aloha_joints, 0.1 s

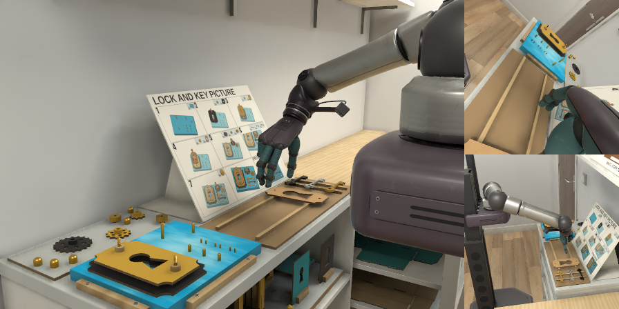R joints 82 81 64 75 -32 70 -112, 454 -300 77, 13 0 -99, 14 99 2, 82, tips 15 -2 124, 23 95 126, 6 96 125, -10 40 66, -22 39 60. Torso joints 791. Base. Camera 7 582 346, 53 -82 -22, -84 -55 0
[1.429, 1.408, 1.123, 1.303, -0.559, 1.228, -1.960, 0.85, 0.015, -0.002, 0.124, 0.023, 0.095, 0.126, 0.006, 0.096, 0.125, -0.010, 0.040, 0.066, -0.022, 0.039, 0.060, 0.791, 0.000, 0.000, 0.000]

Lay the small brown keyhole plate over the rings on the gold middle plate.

[1.299, 1.481, 1.071, 0.942, -0.584, 1.535, -2.116, 0.86, 0.015, -0.002, 0.124, 0.023, 0.095, 0.126, 0.007, 0.096, 0.125, -0.010, 0.040, 0.066, -0.021, 0.039, 0.060, 0.791, 0.000, 0.000, 0.000]
